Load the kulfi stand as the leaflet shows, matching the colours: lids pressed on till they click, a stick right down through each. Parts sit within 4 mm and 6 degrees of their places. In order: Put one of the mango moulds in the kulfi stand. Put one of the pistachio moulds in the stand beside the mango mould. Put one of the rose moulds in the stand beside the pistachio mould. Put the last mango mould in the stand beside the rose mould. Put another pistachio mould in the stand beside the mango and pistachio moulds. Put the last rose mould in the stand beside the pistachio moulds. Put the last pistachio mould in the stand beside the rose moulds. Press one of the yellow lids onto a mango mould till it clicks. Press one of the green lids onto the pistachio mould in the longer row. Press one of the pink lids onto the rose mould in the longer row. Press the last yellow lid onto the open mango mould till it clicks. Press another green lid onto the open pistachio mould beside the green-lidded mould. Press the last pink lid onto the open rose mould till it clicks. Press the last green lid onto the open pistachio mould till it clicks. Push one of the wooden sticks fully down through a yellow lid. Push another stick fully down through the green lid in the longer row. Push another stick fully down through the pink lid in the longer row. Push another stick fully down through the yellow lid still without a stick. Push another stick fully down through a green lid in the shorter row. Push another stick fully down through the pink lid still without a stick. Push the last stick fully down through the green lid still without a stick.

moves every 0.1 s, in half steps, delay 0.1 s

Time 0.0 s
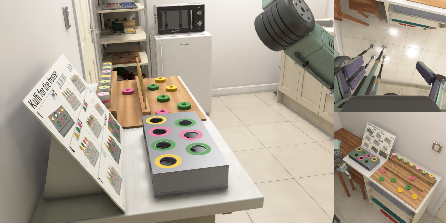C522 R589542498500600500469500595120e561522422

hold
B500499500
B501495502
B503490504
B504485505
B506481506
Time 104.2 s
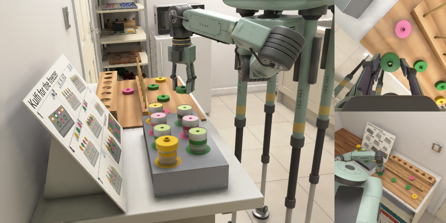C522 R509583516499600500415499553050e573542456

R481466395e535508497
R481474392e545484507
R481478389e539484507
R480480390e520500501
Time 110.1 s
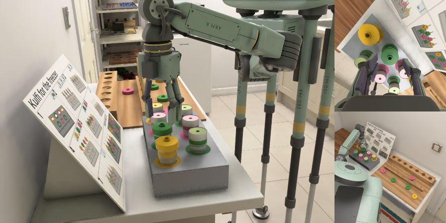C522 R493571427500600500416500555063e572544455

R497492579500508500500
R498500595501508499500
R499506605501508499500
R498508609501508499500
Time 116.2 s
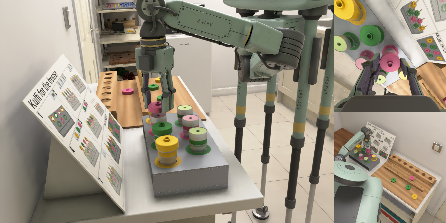C522 R490572445500600500415500552049e574543456

R500512500
R501524501
R501530501
R499528501
R500524500
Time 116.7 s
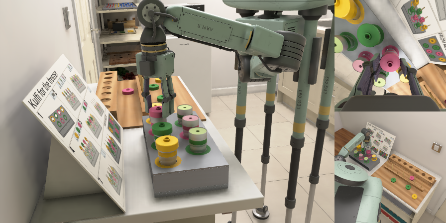C522 R490576445500600500415500552050e575545455

R500524500
R500522500
R500528500
hold
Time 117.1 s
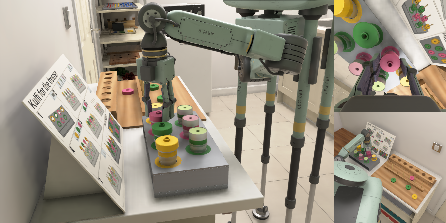C522 R490579445500600499415500552050e575546454

hold
R501506499
R501496499
R500488500
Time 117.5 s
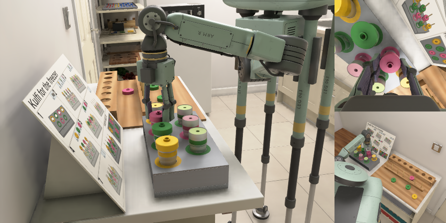C522 R490580446500600500415500552049e576547454

R500482500
R500486500
hold
R500498500
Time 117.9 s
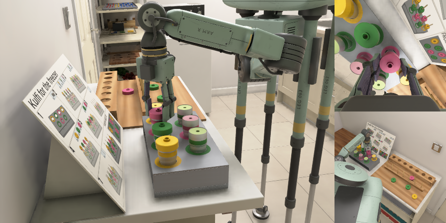C522 R490578445500600500415500552049e575546455

hold
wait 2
R500508500
R500518500
R500516500
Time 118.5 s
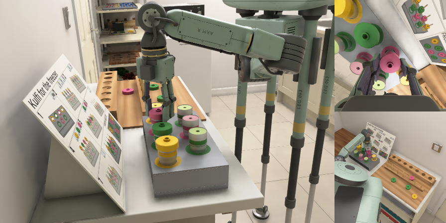C522 R490579445500600500415500552049e575546455

R500506500500500500514
hold
hold
hold
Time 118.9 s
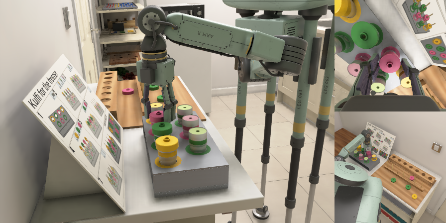C522 R490580445500600500415500552061e575547454

hold
hold
R500484500
R500466500
R500456503
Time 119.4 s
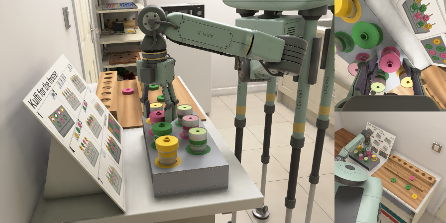C522 R490579445501600500415500552063e575546455

R501460513
R504470534
R509480560
R513490581
